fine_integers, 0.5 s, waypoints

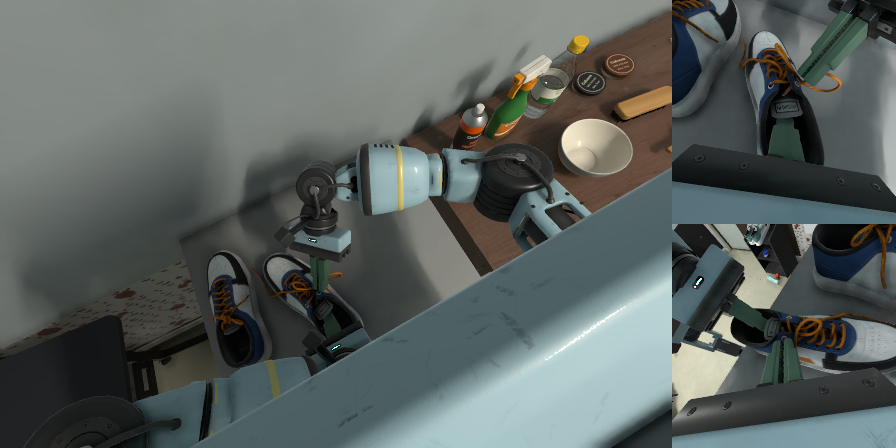R 451 -15 107, -54 50 -68, 80 55 -24, 3. L 386 14 79, 68 -12 -73, -15 -99 2, 0. Base. Camera 307 -37 744, 33 -11 -94, -59 -80 -11
45079,-1456,10740,-11922,-19923,-2053,312,38604,1389,7920,28445,-1959,11267,0,0,0,0

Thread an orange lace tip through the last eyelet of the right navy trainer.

45455,-1169,10707,-9935,-20818,-1775,602,38711,1389,8011,28445,-1959,11266,46,11,-8,-2
